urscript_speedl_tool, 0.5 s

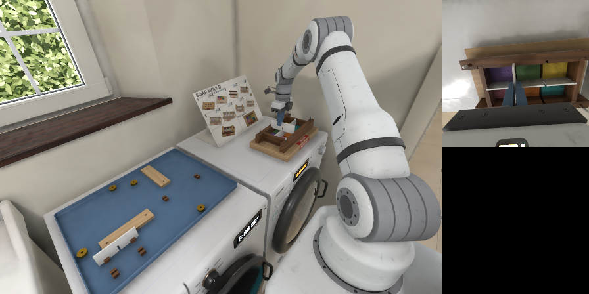R 261 461 900, 0 100 -1, 68 1 74, 3. Base. Camera 1424, -4 54 84, 100 7 0

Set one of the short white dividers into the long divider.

speedl(in_tool([-0.001, 0.000, 0.062, 0.00, 0.00, 0.00]), a=5)
rq_move(255)
set_base([0.000, 0.000, 0.000])
